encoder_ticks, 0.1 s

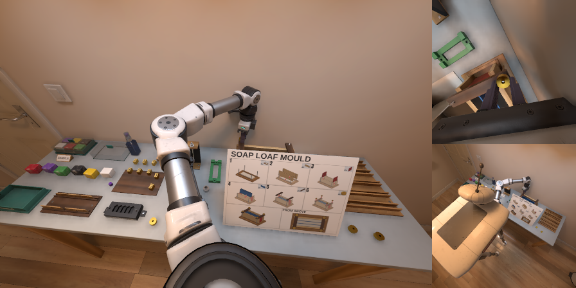R joints -33 99 94 80 81 88 59, 832 -72 992, 0 0 -100, 96 -27 0, 24. Torso joints 690. Base. Camera 252 8 1487, 73 7 -68, 10 -100 0
1673,3171,3115,2954,2968,3048,2724,24,690,0,0,2048

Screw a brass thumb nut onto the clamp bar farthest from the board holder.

1676,3159,3104,2947,2980,3057,3039,0,690,0,0,2048
